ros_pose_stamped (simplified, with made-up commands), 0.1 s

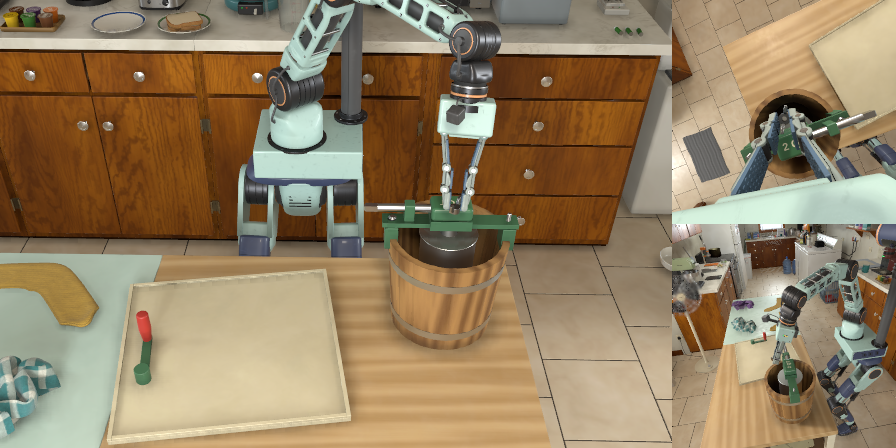R 539 328 343, 30 -5 -95, -13 -99 1, 18. Base. Camera 1650 133 1117, -80 -2 -60, -2 100 0
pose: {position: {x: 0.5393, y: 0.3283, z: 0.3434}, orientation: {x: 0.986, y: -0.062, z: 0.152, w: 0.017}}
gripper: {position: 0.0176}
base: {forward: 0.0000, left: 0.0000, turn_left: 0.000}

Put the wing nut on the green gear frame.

pose: {position: {x: 0.5212, y: 0.3792, z: 0.3461}, orientation: {x: 0.987, y: -0.055, z: 0.152, w: 0.016}}
gripper: {position: 0.0004}
base: {forward: -0.0002, left: -0.0001, turn_left: 0.000}
